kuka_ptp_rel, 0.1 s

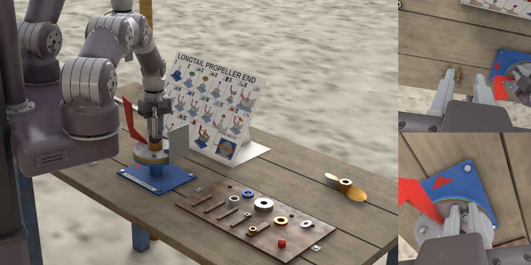R joints -49 68 21 46 0 45 -42, 404 207 107, 0 0 -100, 100 2 0, 13. L joints 33 31 6 103 0 40 -18, 401 414 307, 0 0 -100, 26 -96 0, 30. Torso joints 856. Base. Camera -368 -1420 945, 45 79 -42, 87 -50 0

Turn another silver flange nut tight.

R: PTP_REL {A1 0.13, A2 0.05, A3 -0.07, A4 0.02, A5 0.02, A6 0.02, A7 12.94}
R: GRIP(0.0)
